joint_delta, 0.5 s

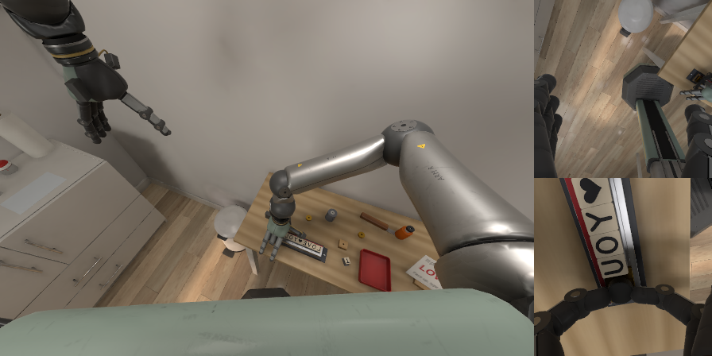R joints 83 17 -117 110 -65 -16 34, 383 -59 36, 0 -1 -100, -84 55 0, 17, tips 0 -20 129, 23 95 136, 0 15 130, -23 93 137. L joints -26 142 42 104 -79 44 -131, 489 302 463, 0 0 -100, 0 -100 0, 126, tips 0 76 145, 23 -74 147, 0 -74 147, -23 -74 147. Torso joints 829. Base. Camera 131 -1 728, 61 -3 -79, -4 -100 0

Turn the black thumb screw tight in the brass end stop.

R494504505503494492620485t500516492i500496503m500479487r500496503 L500500501502500499502500 B500500500
